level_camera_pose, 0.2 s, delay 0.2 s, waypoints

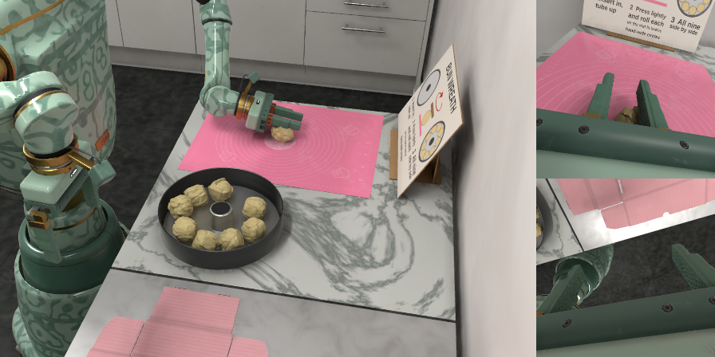R -288 656 678, 0 100 0, -26 0 -97, 110. L 71 923 1330, 96 21 -16, -17 -1 -99, 30. Base. Camera 964, 0 64 77, 100 0 0
R428664419500600500474500403110 L518731583596521484483499401030 B500500500

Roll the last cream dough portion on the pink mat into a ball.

L520731565596521484483500401030
